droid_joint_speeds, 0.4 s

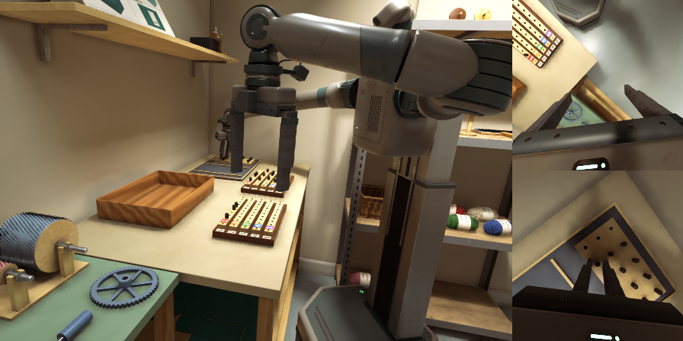R joints 68 69 -82 61 76 -68 -117, 586 -768 823, 9 -23 -97, -92 -38 0, 25. L joints 97 62 -85 92 -86 101 -119, 603 458 1066, 0 0 -100, -50 87 0, 128. Torso joints 713. Base. Camera 708 1022 1229, -17 -95 -26, -99 16 5

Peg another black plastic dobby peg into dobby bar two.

[0.00, 0.00, 0.00, -0.01, 0.01, 0.00, -0.01, 0.95, 0.00, 0.00, 0.00, 0.00, 0.00, 0.00, 0.00, 0.00, 0.000, 0.000, 0.000, 0.000]
